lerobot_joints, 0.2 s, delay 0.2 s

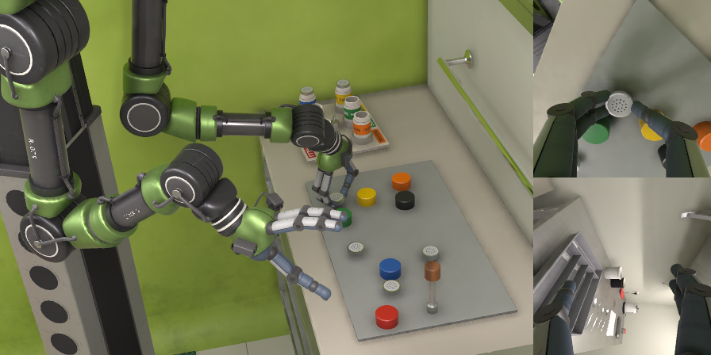R joints 9 -15 142 4 -88 -4, 532 -257 404, 98 -6 -20, 20 -2 98, 126, tips 0 -75 146, 12 74 147, -12 74 147. L joints 20 -19 100 -30 -51 -130, 364 378 35, 0 0 -100, 54 84 0, 26, tips 0 20 142, 12 -24 146, -12 -23 145. Torso joints 753. Base. Camera 836 -1210 1246, -31 76 -57, 95 31 -10
{"right_j1.pos": 8.9, "right_j2.pos": -15.1, "right_j3.pos": 141.6, "right_j4.pos": 3.9, "right_j5.pos": -87.8, "right_j6.pos": -3.7, "right_grip.pos": 100, "right_thumb_x.pos": 0.0, "right_thumb_y.pos": -74.9, "right_thumb_z.pos": 145.6, "right_index_x.pos": 11.5, "right_index_y.pos": 73.7, "right_index_z.pos": 146.7, "right_middle_x.pos": -11.5, "right_middle_y.pos": 73.7, "right_middle_z.pos": 146.7, "left_j1.pos": 20.3, "left_j2.pos": -18.5, "left_j3.pos": 100.2, "left_j4.pos": -30.2, "left_j5.pos": -51.0, "left_j6.pos": -130.4, "left_grip.pos": 20, "left_thumb_x.pos": 0.0, "left_thumb_y.pos": 19.5, "left_thumb_z.pos": 142.1, "left_index_x.pos": 11.5, "left_index_y.pos": -23.5, "left_index_z.pos": 145.6, "left_middle_x.pos": -11.5, "left_middle_y.pos": -23.2, "left_middle_z.pos": 145.5, "t1.pos": 752.5, "forward.pos": 0.0, "left.pos": 0.0, "turn_left.pos": 0.0}

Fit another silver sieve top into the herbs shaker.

{"right_j1.pos": 8.8, "right_j2.pos": -15.1, "right_j3.pos": 141.6, "right_j4.pos": 3.8, "right_j5.pos": -87.8, "right_j6.pos": -3.6, "right_grip.pos": 100, "right_thumb_x.pos": 0.0, "right_thumb_y.pos": -74.8, "right_thumb_z.pos": 145.6, "right_index_x.pos": 11.5, "right_index_y.pos": 73.6, "right_index_z.pos": 146.8, "right_middle_x.pos": -11.5, "right_middle_y.pos": 73.6, "right_middle_z.pos": 146.8, "left_j1.pos": 33.9, "left_j2.pos": -14.3, "left_j3.pos": 104.6, "left_j4.pos": -24.6, "left_j5.pos": -56.9, "left_j6.pos": -139.7, "left_grip.pos": 9, "left_thumb_x.pos": 0.0, "left_thumb_y.pos": -17.7, "left_thumb_z.pos": 118.7, "left_index_x.pos": 11.5, "left_index_y.pos": 13.6, "left_index_z.pos": 128.0, "left_middle_x.pos": -11.5, "left_middle_y.pos": 12.9, "left_middle_z.pos": 128.5, "t1.pos": 752.5, "forward.pos": 0.1, "left.pos": 0.1, "turn_left.pos": 0.0}
